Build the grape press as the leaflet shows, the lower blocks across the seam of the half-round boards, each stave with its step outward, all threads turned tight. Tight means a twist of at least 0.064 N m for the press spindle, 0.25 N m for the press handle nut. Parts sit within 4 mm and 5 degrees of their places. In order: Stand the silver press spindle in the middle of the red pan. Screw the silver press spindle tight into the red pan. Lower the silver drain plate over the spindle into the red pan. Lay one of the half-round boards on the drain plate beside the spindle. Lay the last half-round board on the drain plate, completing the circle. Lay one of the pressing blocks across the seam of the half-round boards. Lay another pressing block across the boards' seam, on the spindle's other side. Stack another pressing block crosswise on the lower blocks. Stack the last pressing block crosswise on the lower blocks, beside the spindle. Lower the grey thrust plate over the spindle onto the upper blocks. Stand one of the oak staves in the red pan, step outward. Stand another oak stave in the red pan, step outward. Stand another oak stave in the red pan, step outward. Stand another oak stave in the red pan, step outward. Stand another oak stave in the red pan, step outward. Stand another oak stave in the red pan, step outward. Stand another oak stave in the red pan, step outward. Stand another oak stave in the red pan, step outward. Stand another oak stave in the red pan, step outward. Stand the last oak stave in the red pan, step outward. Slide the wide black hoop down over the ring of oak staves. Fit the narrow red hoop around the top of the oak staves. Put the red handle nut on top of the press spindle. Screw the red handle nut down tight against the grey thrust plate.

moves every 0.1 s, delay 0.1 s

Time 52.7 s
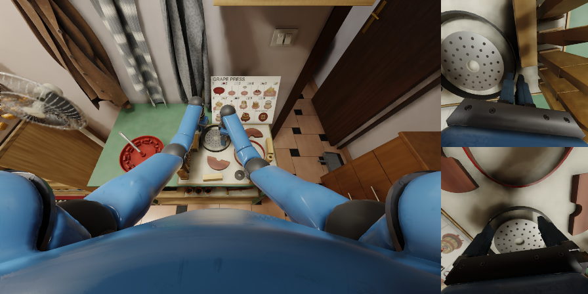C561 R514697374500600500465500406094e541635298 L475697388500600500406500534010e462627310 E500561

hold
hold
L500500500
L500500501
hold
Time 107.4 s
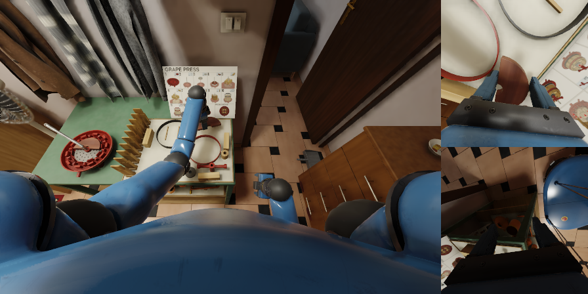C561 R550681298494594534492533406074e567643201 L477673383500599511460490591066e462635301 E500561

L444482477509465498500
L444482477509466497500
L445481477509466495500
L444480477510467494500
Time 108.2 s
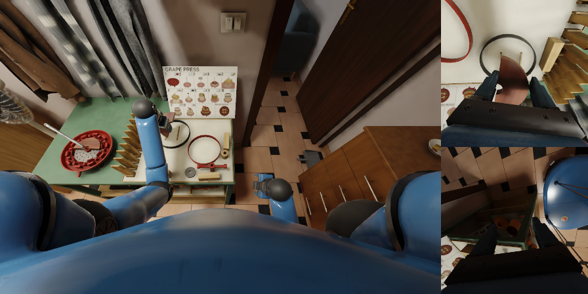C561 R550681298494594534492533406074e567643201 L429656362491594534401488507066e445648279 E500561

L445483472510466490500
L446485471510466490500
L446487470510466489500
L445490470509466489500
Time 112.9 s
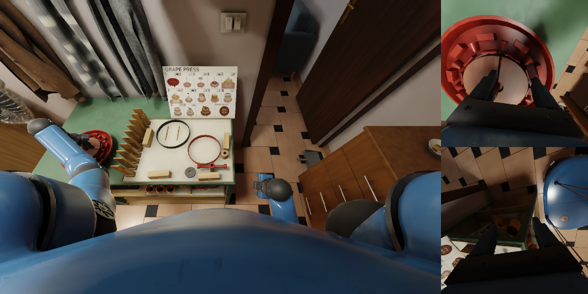C561 R550681298494594534492533406074e567643201 L331677336497600500502500400074e397623287 E500561

L510474502504506502500
L518471503507510504500
L528469505510515506500
L536468507513519508500
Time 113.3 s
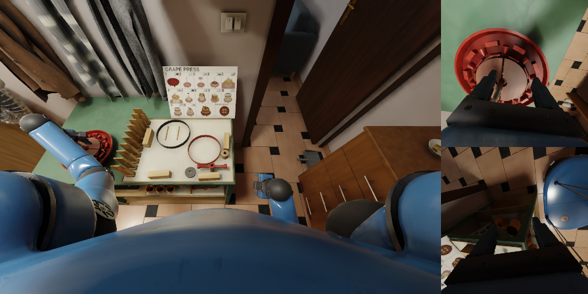C561 R550681298494594534492533406074e567643201 L336666336493600507493506400074e401628285 E500561

L544469509513522510500
L551469510513525513474
L556473511512526514500
L559478511510526513500
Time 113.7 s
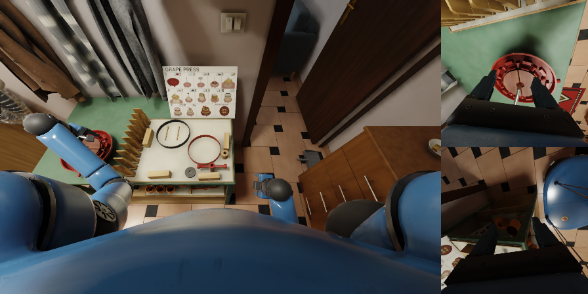C561 R550681298494594534492533406074e567643201 L354652340483594530459521411074e415640278 E500561

L561484511507525512500
L562489511504523512500
L563495511501522510500
L564499511499521508500
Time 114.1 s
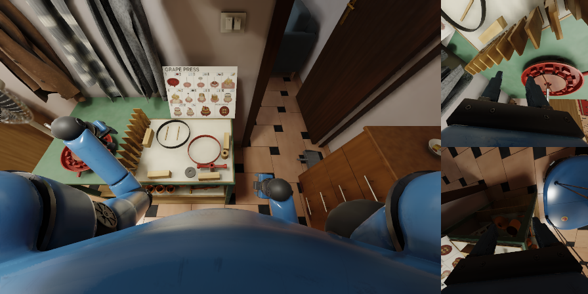C561 R550681298494594534492533406074e567643201 L381644345479586547426518435048e430648272 E500561

L564504510497519507500
L564508509496517505500
L563510508495516504500
L563512507494515503500
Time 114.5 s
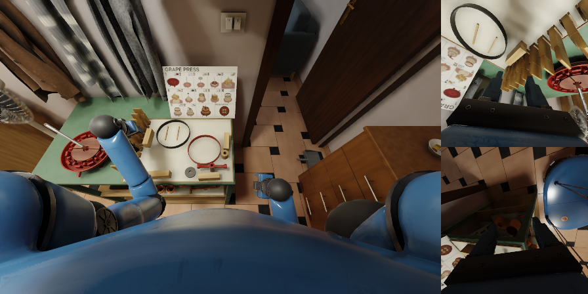C561 R550681298494594534492533406074e567643201 L409646349484586549409507459048e442651268 E500561

L564514505494513501500
L563515503495511500500
L563515501495509500500
L563516500495507500500
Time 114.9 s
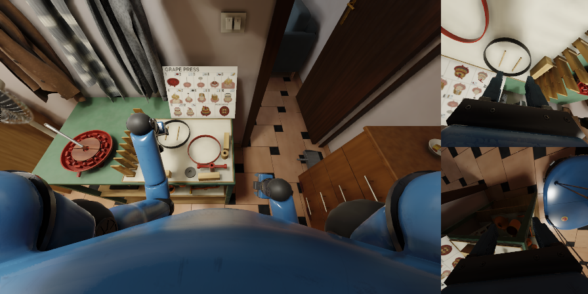C561 R550681298494594534492533406074e567643201 L433651351489589545403501475048e449652266 E500561

L563516499495506500500
L562516499496506499500
L562516500496506499500
L563515500497506499500
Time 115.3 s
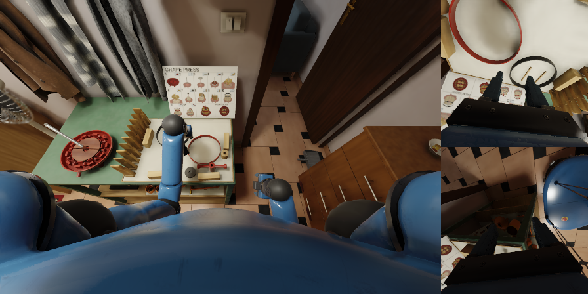C561 R550681298494594534492533406074e567643201 L461658351493592539401498486048e456652265 E500561

L563515500497507498500
L563515501498507498500
L562515502499507499500
L558516502499507499500
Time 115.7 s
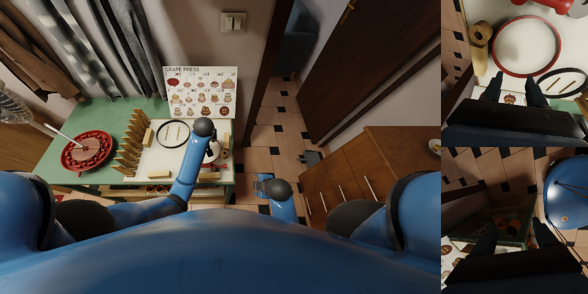C561 R550681298494594534492533406074e567643201 L492665351498594535400499497048e463651268 E500561

L545516502499506499500
L529515501499504499500
L514510501
L504504500500501499500
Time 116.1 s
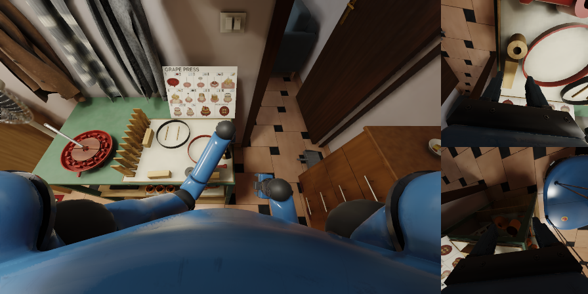C561 R550681298494594534492533406074e567643201 L512672351501594534400499505048e469649271 E500561

L501500500
hold
hold
L501506501
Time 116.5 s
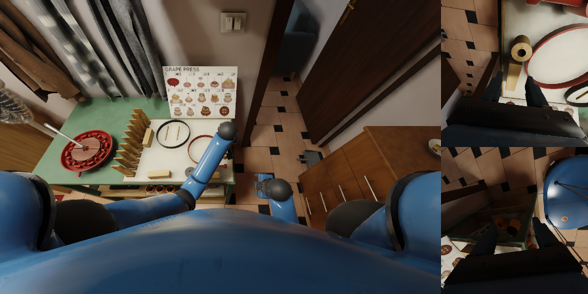C561 R550681298494594534492533406074e567643201 L513673351502594534400500506048e470649271 E500561

L502515502501499499500
L501520501
L500519500
L500512500
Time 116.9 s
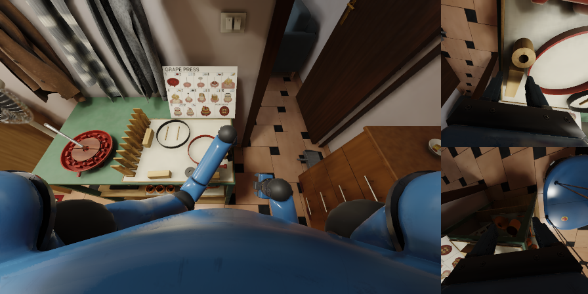C561 R550681298494594534492533406074e567643201 L514680352502594534400500505048e469650270 E500561

L500505500
hold
hold
L500499500500500500469
hold
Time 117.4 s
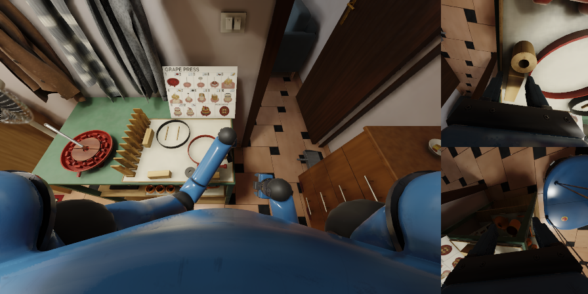C561 R550681298494594534492533406074e567643201 L514682352502594535400500505048e468650269 E500561

hold
hold
hold
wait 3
L500490500
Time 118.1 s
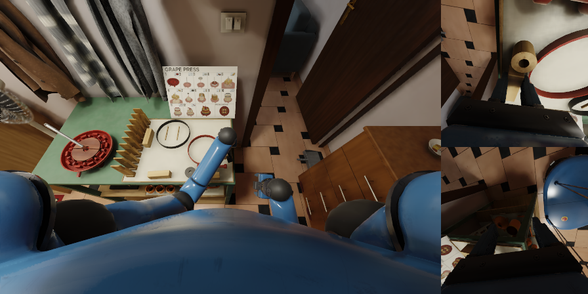C561 R550681298494594534492533406074e567643201 L514682352502594535400500505029e468650269 E500561

L498480500
L490477502
L482479504501499500500
L472482505502499499500
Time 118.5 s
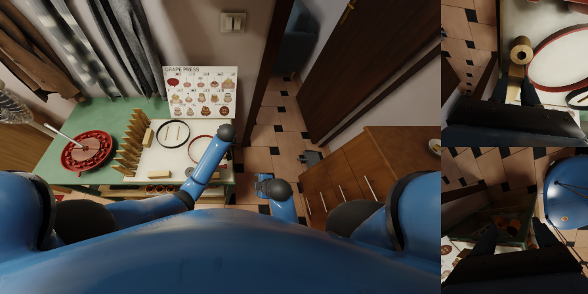C561 R550681298494594534492533406074e567643201 L512675352502594534400500505029e468650270 E500561

L463483507502499499500
L454483509502499500500
L447482510503499500500
L443483510503499499500
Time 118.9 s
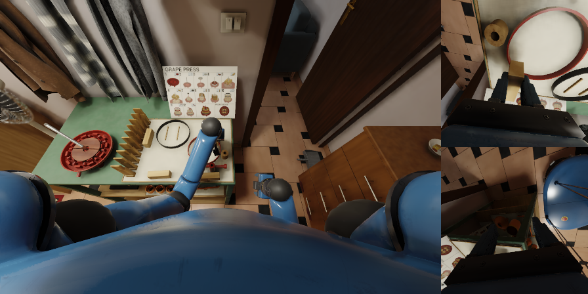C561 R550681298494594534492533406074e567643201 L496668355503593537400502504029e463651270 E500561

L441484510503499499500
L440484509503499499500
L441484509502499499500
L441485509502499499500
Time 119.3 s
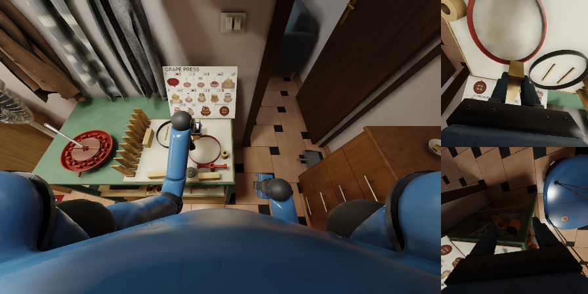C561 R550681298494594534492533406074e567643201 L470660360505591541400504503029e456651270 E500561

L440485508503499499500
L440485507502499499500
L440485507501499499500
L440485507501500498500
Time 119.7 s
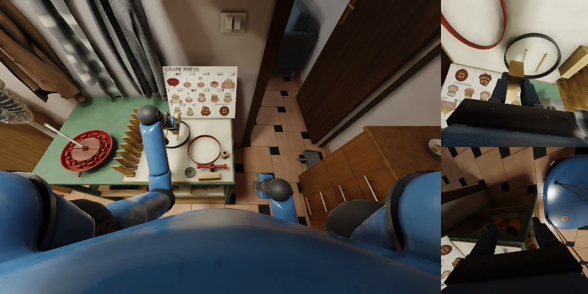C561 R550681298494594534492533406074e567643201 L447655363506590544400506502029e448650275 E500561

L440485507501499498500
L440486507501499499500
L440486507500499499500
L440485507500498499500
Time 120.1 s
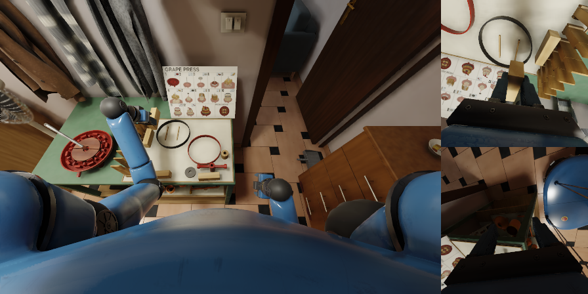C561 R550681298494594534492533406074e567643201 L417648366509589545400509502029e436645283 E500561

L440485507499498499500
L440486507499498499500
L440486507499498499500
L440487507498498499500
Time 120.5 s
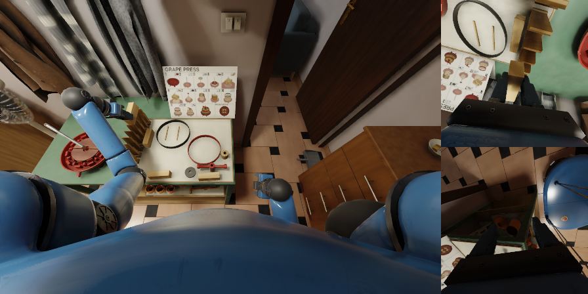C561 R550681298494594534492533406074e567643201 L390641370510589544401512499029e420636291 E500561

L440487506498498500500
L439488503498498500500
L438489501498498501500
L438492497498498501500
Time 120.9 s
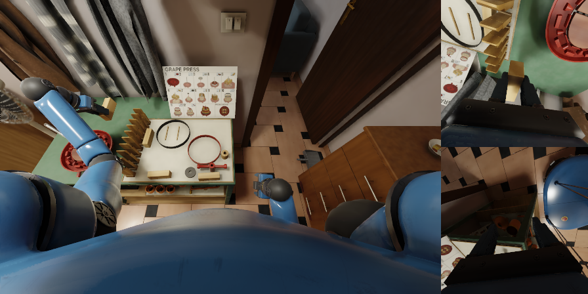C561 R550681298494594534492533406074e567643201 L362636372511591541401514497029e404622297 E500561

L438494493498499502500
L440497487
L442501480498500503500
L445507472498501504500
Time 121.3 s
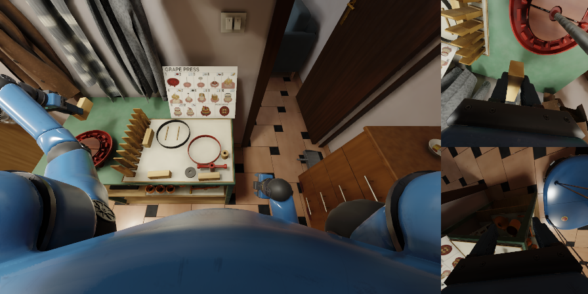C561 R550681298494594534492533406074e567643201 L338634370510592538401512495029e388603298 E500561

L450511467499502505500
L457517462499503505500
L464523458499504505500
L477532458499504505500
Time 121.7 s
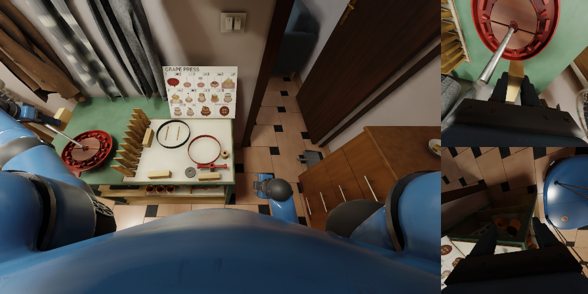C561 R550681298494594534492533406074e567643201 L313639354506593536400507498029e377589291 E500561

L490540461499504505500
L507542474499503503500
L519538487
L522530496
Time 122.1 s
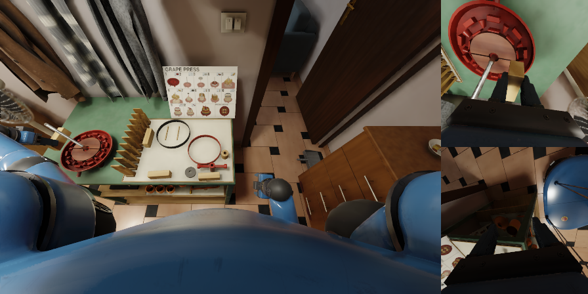C561 R550681298494594534492533406074e567643201 L308655338502594534400501504029e378603282 E500561

L517520499
L509509500
hold
L500500500
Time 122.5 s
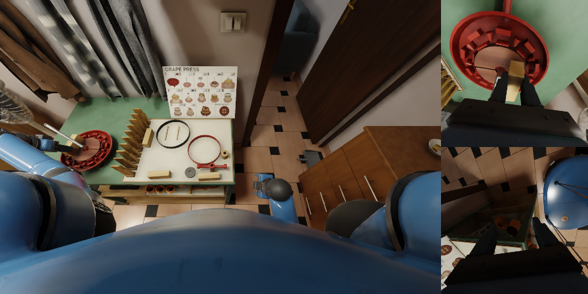C561 R550681298494594534492533406074e567643201 L314665337502594534400500504029e384614280 E500561

hold
L501500500
L504502500501500501500
L506506500
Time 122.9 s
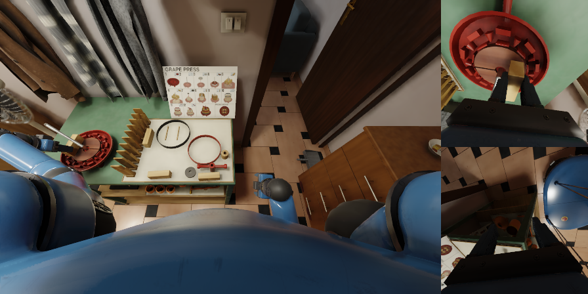C561 R550681298494594534492533406074e567643201 L315665337502594534400501504029e385614280 E500561

L505508500501500500500
L504508500
L502505500
hold
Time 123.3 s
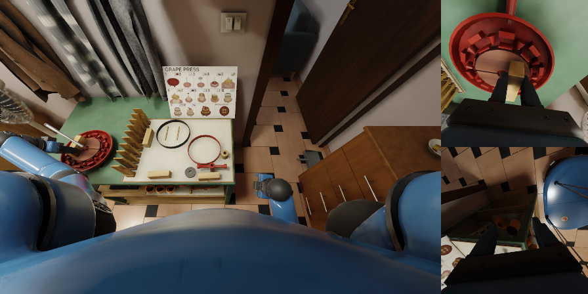C561 R550681298494594534492533406074e567643201 L317668337501594535400500504029e387618279 E500561

hold
L500500500
hold
hold
hold
L500499500
hold
hold
hold
L500500500500500500511
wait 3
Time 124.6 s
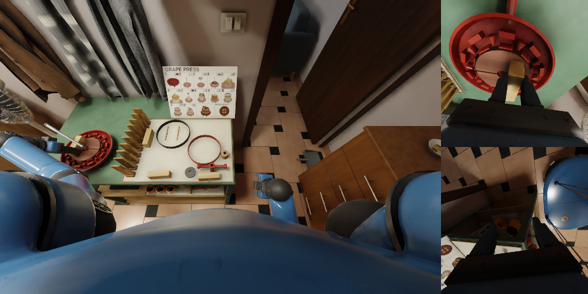C561 R550681298494594534492533406074e567643201 L317668337501594535400500504029e387618280 E500561

L500497500
L502488500
L507481499501501501500
L521482497501503503500
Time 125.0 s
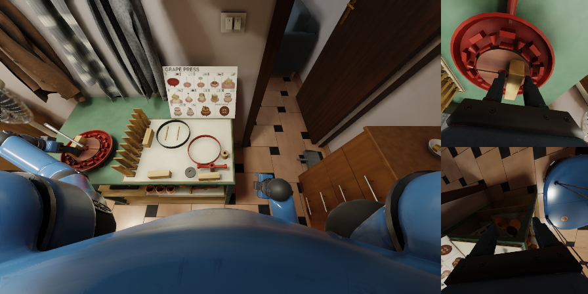C561 R550681298494594534492533406074e567643201 L317667337502594535400500504040e387618279 E500561

L537486495500505505500
L550487497500507507500
L558486500500508508500
L561486504499509509500
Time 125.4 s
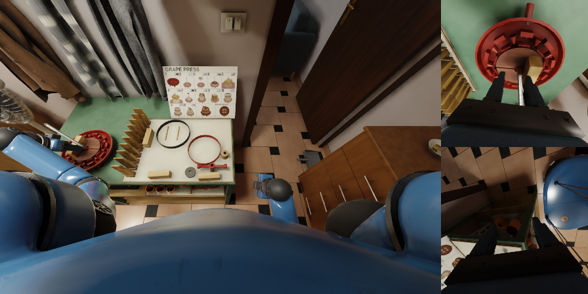C561 R550681298494594534492533406074e567643201 L332659336496593536401492511040e399631276 E500561

L562486508499510509500
L561487510500510509500
L561487509501511509500
L562487505502512510500
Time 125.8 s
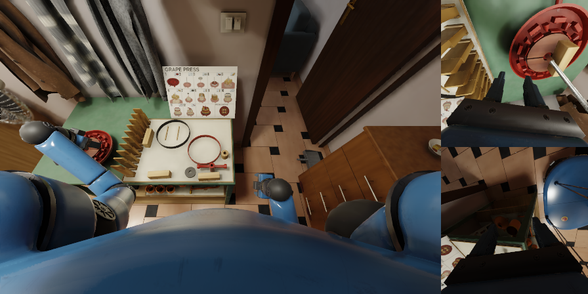C561 R550681298494594534492533406074e567643201 L358652338488592537406478524040e417643274 E500561

L562489499502512510500
L562495492501513509500
L560503485499514509500
L553517477496514508500
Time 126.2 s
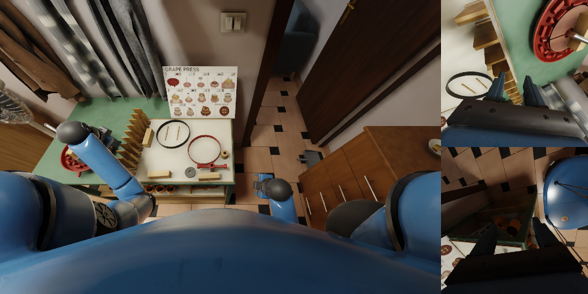C561 R550681298494594534492533406074e567643201 L385648338481589542416463540040e434650268 E500561

L544530470493514506500
L532539466490513503500
L522540467489512502500
L514533475491509501500
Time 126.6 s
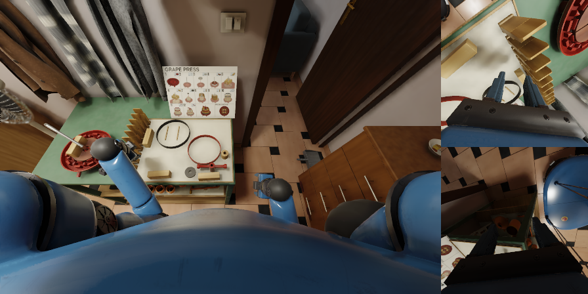C561 R550681298494594534492533406074e567643201 L405659326480591537430460560040e449655249 E500561

L507521484493505500500
L503510492
hold
hold
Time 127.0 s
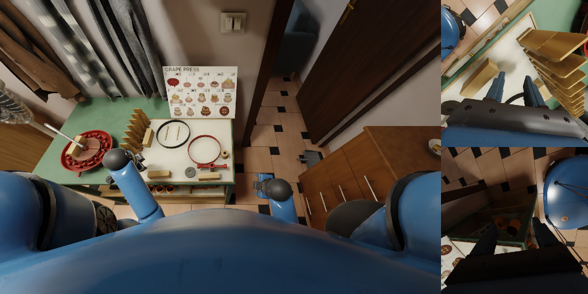C561 R550681298494594534492533406074e567643201 L409670318482594529436466569040e454655241 E500561

hold
R500498500 L500498500
R500494500e500494500 L500494500e500494500
R500488500e500487500 L500488500e500487500
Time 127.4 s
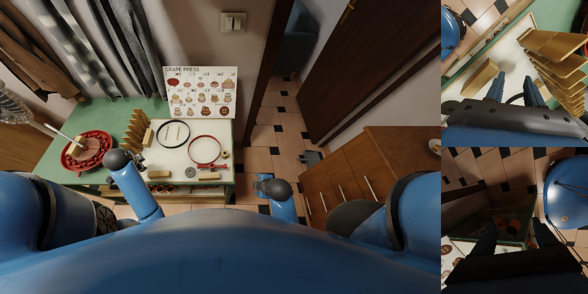C561 R550681298494594534492533406074e567643201 L409669318482594529436466569040e454655241 E500561

R500483500e500482500 L500483500e500482500
R500478499e500481500 L500478500e499480501
R500475500e500480501 L500475500e498480503
R500476500e500481501 L500476500e499480502
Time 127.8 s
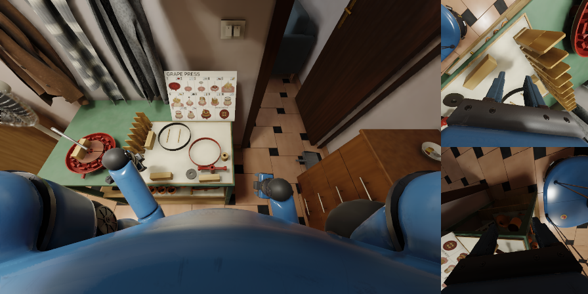C561 R550680298494594534492533406074e567643201 L409669318482594529436466569040e454655241 E500561

R500479500e500481501 L500479500e500480501
R500481500e500480500 L500481500e500480500
R500481500e500480500 L500481500e500480500
R500480500e500480500 L500480500e500480500
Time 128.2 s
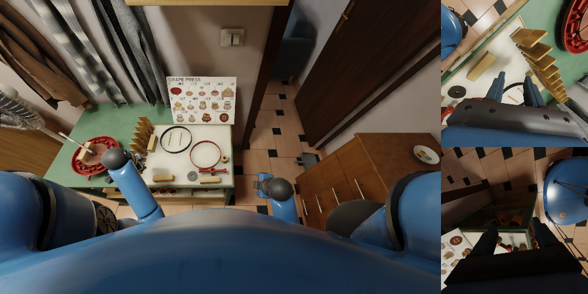C561 R550679298494594534492533406074e567644201 L409668318482594529436467569040e454656242 E500561

R500479500e500480500 L500479500e500480500
R500481500e500480500 L500481500e500480499
R500481500e500480500 L500481500e500480499
R500479500e500480500 L500479500e500480500
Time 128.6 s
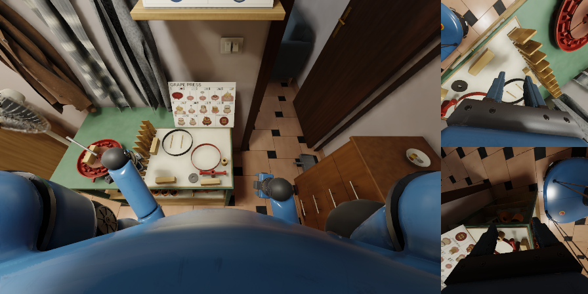C561 R550679298494594534492533406074e567644201 L409668318482594529436466569040e454656242 E500561

R500480500e500479500 L500479500e500480500
R500481500e500480500 L500481500e500480499
R500480500e500480500 L500481500e500480499
R500479500e500480500 L500480500e500480500
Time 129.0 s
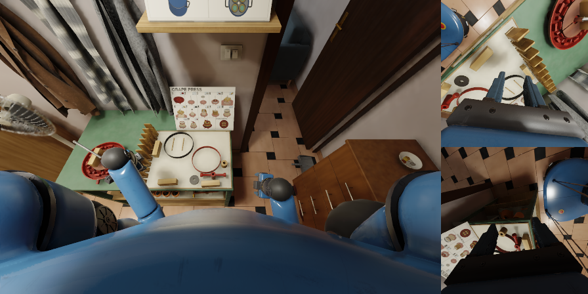C561 R550679298494594534492533406074e567644201 L409668318482594529436466569040e454656242 E500561

R500482500e500480499 L500481500e501480499
R500487500e500479498 L500486500e502480497
R500492500e500486498 L500493500e502487497
hold
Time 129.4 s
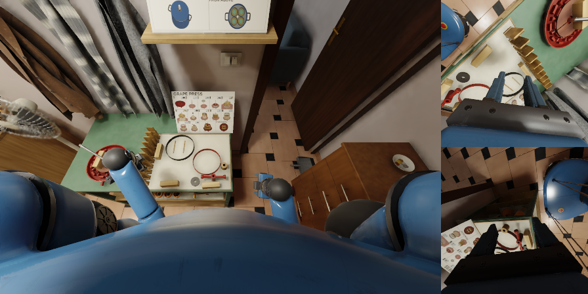C561 R550681298494594534492533406074e567644201 L409670318482594529436466569040e454655241 E500561

hold
R500499500 L500498500
hold
hold
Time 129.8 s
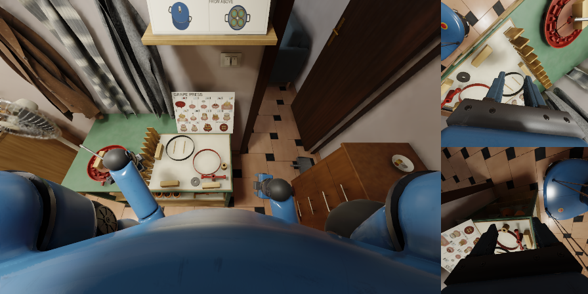C561 R550681298494594534492533406074e567643201 L409670318482594529436466569040e454655241 E500561

L509505499499503498500
L520512497497506496500
L531520495496509494500
L541525494495512491503
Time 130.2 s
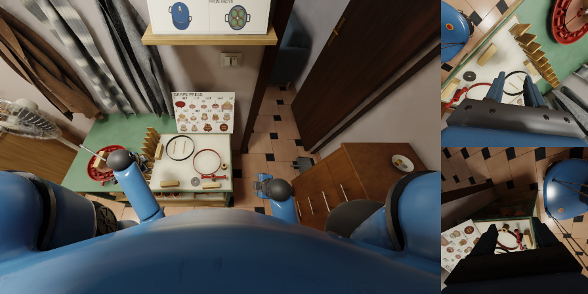C561 R550681298494594534492533406074e567643201 L413672317487595528438470573040e455654239 E500561

L548528494495514489500
L550530493495515489500
L550531493496516488500
L551530493496516487500
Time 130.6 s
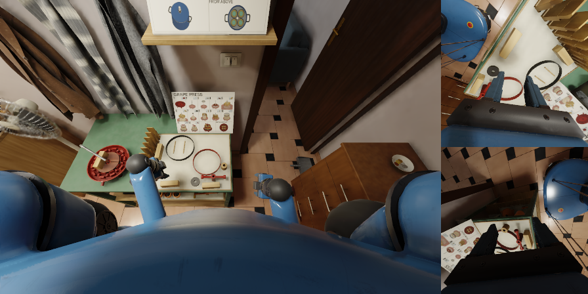C561 R550681298494594534492533406074e567643201 L436687314508598520454486588043e457653231 E500561

L551530493497515487500
L550530493498515487500
L551530493499515486500
L550529493500515485500
